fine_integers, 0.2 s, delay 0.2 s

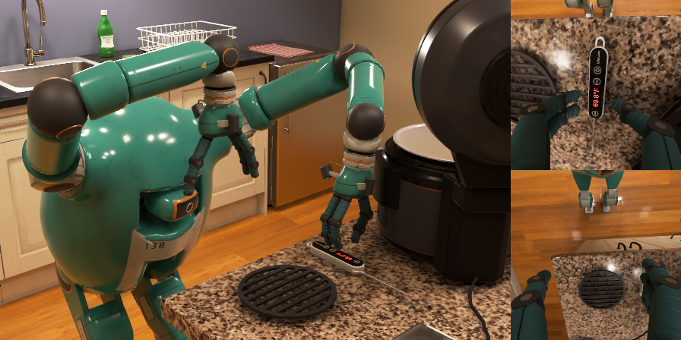R 370 -34 186, 0 0 -100, 0 100 0, 126, tips 0 -75 146, 12 74 147, -12 74 147. L 523 155 57, 0 -16 -99, 1 99 -16, 46, tips 0 32 146, 12 -31 147, -12 -31 147. Camera 1292 -765 645, -70 62 -35, 66 75 1
37036,-3444,18645,11,31412,17,12610,0,-7487,14559,1152,7361,14675,-1151,7361,14675,52273,15454,5683,-117,-31295,2560,4591,0,3235,14573,1152,-3067,14691,-1151,-3067,14691

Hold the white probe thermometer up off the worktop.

37048,-3452,18637,10,31414,18,12610,0,-7487,14560,1151,7360,14675,-1152,7360,14675,52591,14723,3888,-136,-31294,2557,4673,0,3230,14580,1151,-3105,14697,-1152,-3105,14697
